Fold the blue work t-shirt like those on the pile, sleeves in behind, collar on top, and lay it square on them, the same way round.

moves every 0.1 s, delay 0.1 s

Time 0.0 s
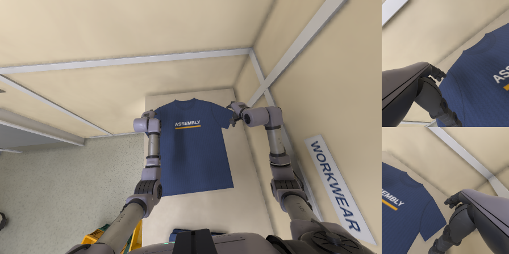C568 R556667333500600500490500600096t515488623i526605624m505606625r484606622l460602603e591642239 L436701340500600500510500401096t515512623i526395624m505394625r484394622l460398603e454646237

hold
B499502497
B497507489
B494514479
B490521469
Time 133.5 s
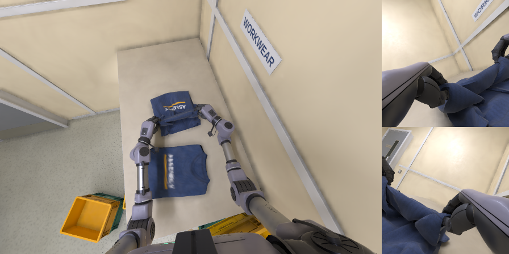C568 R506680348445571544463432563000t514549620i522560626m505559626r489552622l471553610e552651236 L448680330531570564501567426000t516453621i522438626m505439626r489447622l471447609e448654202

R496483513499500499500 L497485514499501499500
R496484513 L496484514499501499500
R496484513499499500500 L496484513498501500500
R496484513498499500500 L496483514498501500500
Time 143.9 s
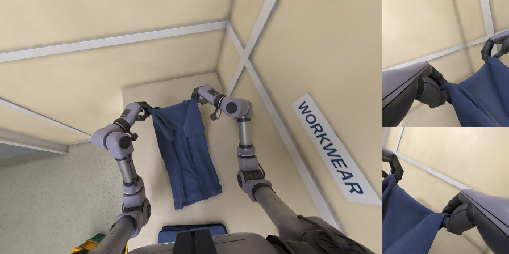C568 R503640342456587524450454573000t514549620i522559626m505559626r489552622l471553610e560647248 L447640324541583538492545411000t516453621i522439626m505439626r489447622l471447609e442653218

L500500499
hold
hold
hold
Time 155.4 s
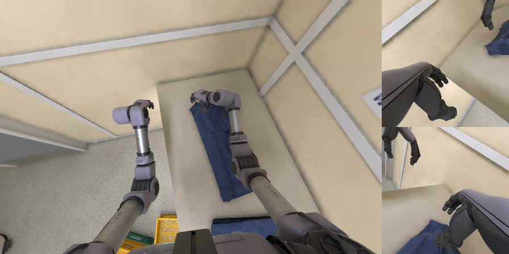C568 R508670352488599501437491577057t515511624i524582625m505583625r486583622l464583609e554641260 L436669340501600505483505402058t515490624i524417625m505417625r486417622l464416610e451645240

R520511489501504498500t500501500i500499500
R519511489500504498500t500504500i500498500m500498500r500499500l500498500
R520512488500504498500t499500500r500498500l500499500
R520512488500504498500t500504500i500497500m500499500l500498500
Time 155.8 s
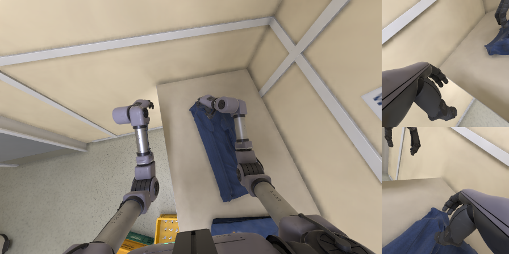C568 R518675346492600503441493581050t515515624i523580625m505580625r486581622l465581609e561646251 L436669340501600505483505402058t515490624i524417625m505417625r486417622l464416610e451645240

R520512488500504498500t500501500i500499500m500499500l500499500
R520511489501503498500t501503500i500498500m500499500r500499500l500498500
R520511489501503498500t500499500m500498500r500498500
R520511489500504498500t500502500m500499500l500498500
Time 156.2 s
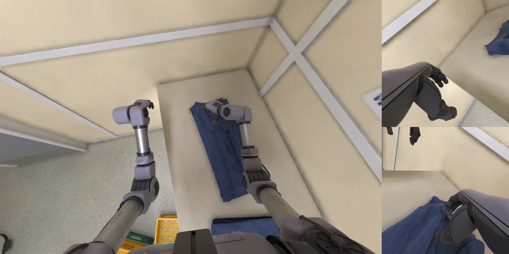C568 R526680342494600504445493583047t515517624i523578625m505579625r486579622l465580609e566647246 L436669340501600505483505402058t515490624i524417625m505417625r486417622l464416610e451645240

R518511489500504498500t500499500m500499500
R511507493
hold
R500500501
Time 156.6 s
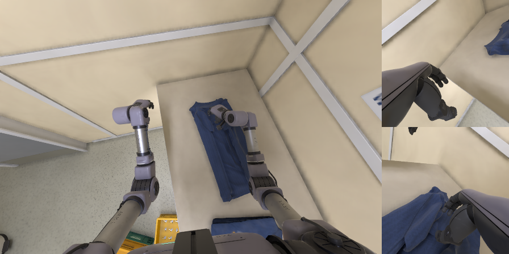C568 R533684337497600505449494586046t515517624i523577625m505578625r486578622l465578609e572649240 L436669340501600505483505402058t515490624i524417625m505417625r486417622l464416610e451645240

hold
hold
hold
R500500499
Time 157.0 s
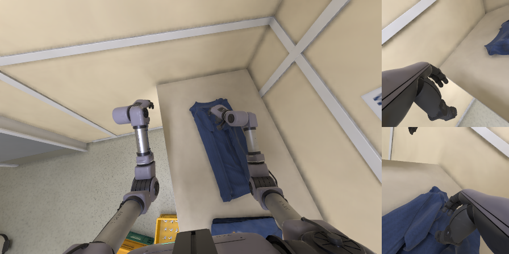C568 R533684338497600505449495586046t515516624i523577625m505578625r486578622l465578609e572649240 L436669340501600505483505402058t515490624i524417625m505417625r486417622l464416610e451645240

R501500499
hold
hold
hold
R502507501499502500500
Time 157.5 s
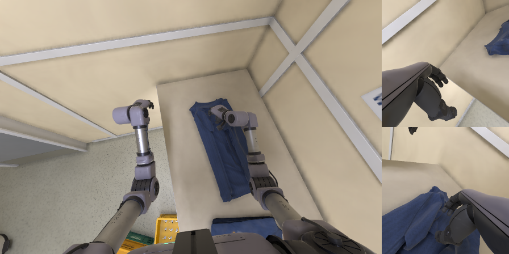C568 R533684337497600505449495586046t515516624i523577625m505578625r486578622l465578609e572649240 L436669340501600505483505402058t515490624i524417625m505417625r486417622l464416610e451645240

R505514501498503501500
R505515501498503501500
R504515501498503501500
R502513501498503502500
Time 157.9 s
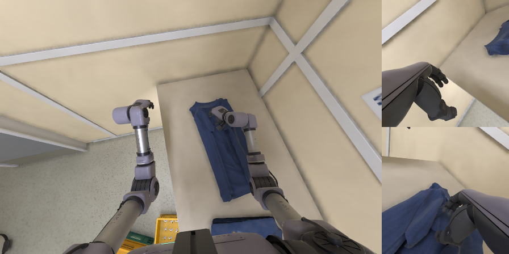C568 R535689338496600502452496588046t515516624i523577625m505578625r486578622l465578609e572649240 L436669340501600505483505402058t515490624i524417625m505417625r486417622l464416610e451645240

R501512501498503502500
R501512500
R499511500500501500500
R497510499
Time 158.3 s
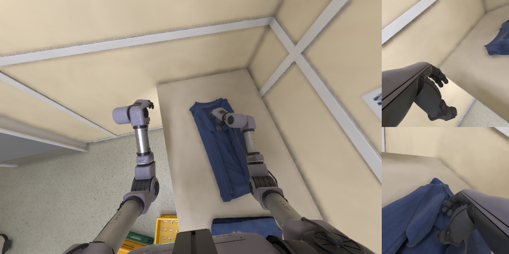C568 R535695338494600500456498590046t515516624i523577625m505578625r486578622l465578609e572649240 L436669340501600505483505402058t515490624i524417625m505417625r486417622l464416610e451645240

R497507499500501500500t500502500i500498500m500498500r500498500l500499500
R499504499501501500500t500504500m500499500r500495500l501495500
R500501500t501516497i499492499m500496499r501494500l501494500
Rt500502500i500498500m500497500r500498500l500499500
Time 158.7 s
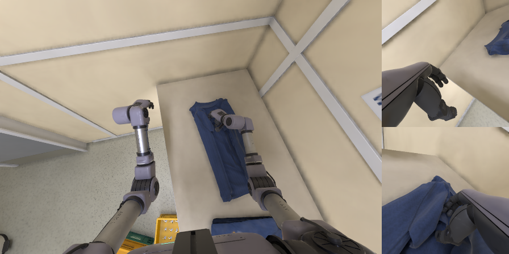C568 R535697338494600501457497590042t515519624i523576625m505576625r487574622l466575609e571649239 L436669340501600505483505402058t515490624i524417625m505417625r486417622l464416610e451645240

Rt500501500i500496500m500496500r500497500l500498500
Rt499498501m500496500l501497500
R500500500501500500500t501511498i500495499m500498499r500496500l501495500
Rt502528491i499486496m500494498r500496500l501496500
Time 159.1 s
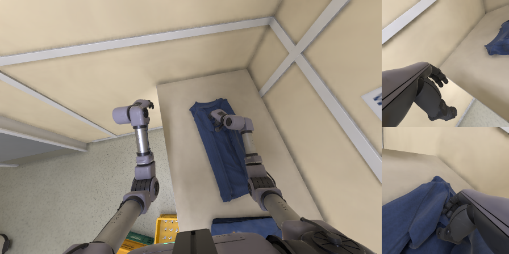C568 R535697338494600501457497590033t515523624i523571625m505572625r487571622l467572609e571649239 L436669340501600505483505402058t515490624i524417625m505417625r486417622l464416610e451645240

Rt505541481i498478493m500489497r500496500l501497500
R500500499501500501500t504532483i498481494m500489497r500497500l501497500
Rt503520489i499485495m500491498r500496500l501496500
Rt504518491i499482494m500493499r500495500l501495500
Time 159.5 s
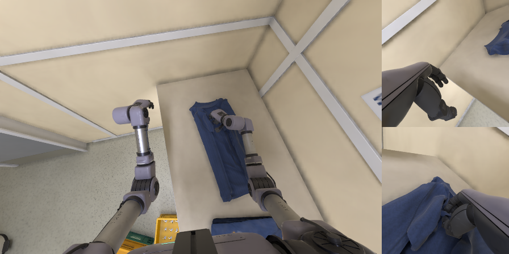C568 R534697338493600502457495590000t516550616i522561623m505562622r488566622l468567609e571649238 L436669340501600505483505402058t515490624i524417625m505417625r486417622l464416610e451645240

Rt504518490i498481493m500493498r500495500l501495500
Rt504520489i498479492m500491498r500495500l501495500
R500500500501500500500t504521488i498478491m500491497r500496500l501496500
Rt504521487i498477491m500491497r500497500
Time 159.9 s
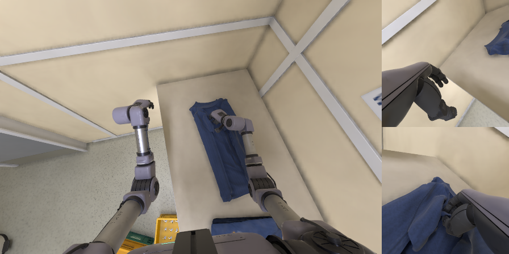C568 R534697338493600503457494590000t516551617i522562624m505560624r488560622l469560610e571649238 L436669340501600505483505402058t515490624i524417625m505417625r486417622l464416610e451645240

Rt504522486i498476490m500490496r500497500l501497500
R500500500500501501500
R500501500501501501500t504523486i498476490m500490496r500498500
Rl500499500
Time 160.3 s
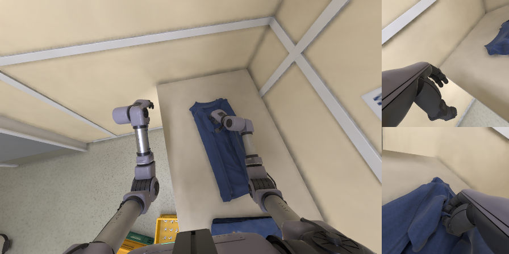C568 R534697338492600504457494590000t516552618i522561625m505559624r488557622l470557610e571649238 L436669340501600505483505402058t515490624i524417625m505417625r486417622l464416610e451645240

Rt505524485i498475489m500489495r500499500l500499500
R500500500i498474489r500498500l500498500
Rm500488495
hold
R500500500500499500500t505525484i498474488
R501499500500498500500m500488495
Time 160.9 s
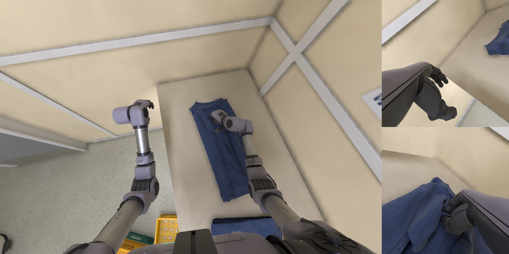C568 R535697338492600504458493590000t516552618i522561626m505559625r489554622l470555610e571650237 L436669340501600505483505402058t515490624i524417625m505417625r486417622l464416610e451645240

R502497501500497500500r500499500
R503495502500496500500i498473488l500499500
R504493503500496500500
R505491503500496500500t505526483m500488494
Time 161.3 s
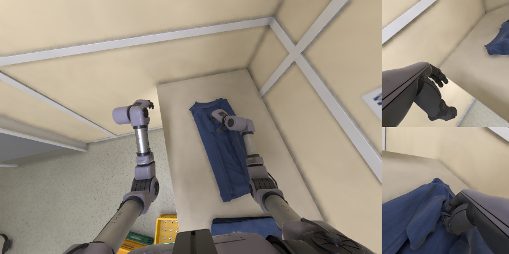C568 R535696338492600504454493588000t516552618i522561626m505558625r489553622l470555610e572649238 L436669340501600505483505402058t515490624i524417625m505417625r486417622l464416610e451645240

R506491502500497500500
R504494502500498500500
Rm500487494r500499500
hold
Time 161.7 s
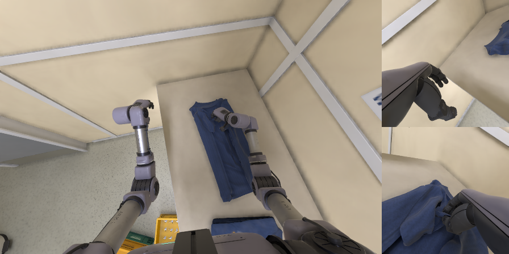C568 R537693339492600504449493586000t516552619i522561626m505558625r489553622l470554610e575648240 L436669340501600505483505402058t515490624i524417625m505417625r486417622l464416610e451645240

Ri498472487
R501500500l500499500
R503498502500498500500
R506495504500495500500
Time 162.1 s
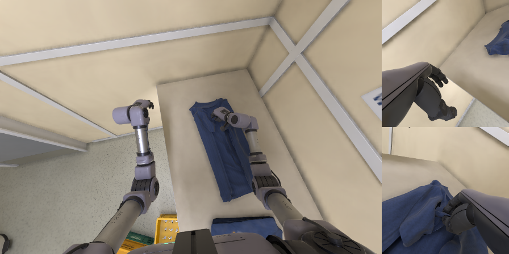C568 R538693339492600504449493585000t516552619i522561626m505558625r489552622l471553610e575648241 L436669340501600505483505402058t515490624i524417625m505417625r486417622l464416610e451645240

R508494505500494500500
R508495505500495500500
R506496505500495500500
R506496505500494500500
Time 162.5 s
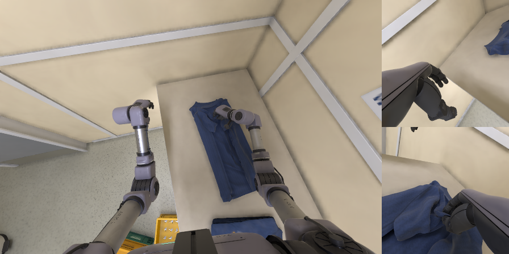C568 R541690341491600503441492581000t516552619i522561626m505558625r489552622l471553610e578646244 L436669340501600505483505402058t515490624i524417625m505417625r486417622l464416610e451645240

R508497505500494500500
R508498505500494500500
R507499505500494500500
R506499505500494500500
